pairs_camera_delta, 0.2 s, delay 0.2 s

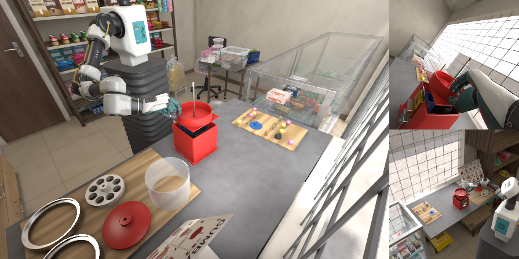R -73 -62 699, 63 49 60, 73 -64 -24, 2, tips 14 36 124, 24 53 125, 6 53 124, -10 43 56, -22 42 51. Base. Camera 584, -3 -79 -61

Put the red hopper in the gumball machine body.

position x=+1 y=+29 z=+22 rotation rx=+0.0 ry=+0.1 rz=-0.1 grip=-2 thumb thumb_x=+1 thumb_y=+8 thumb_z=-2 index index_x=-1 index_y=-5 index_z=-2 middle middle_x=+0 middle_y=-6 middle_z=-4 ring ring_x=+0 ring_y=+0 ring_z=+0 little little_x=+0 little_y=+0 little_z=+0 | base forward=+0 left=+0 turn_left=+0.0
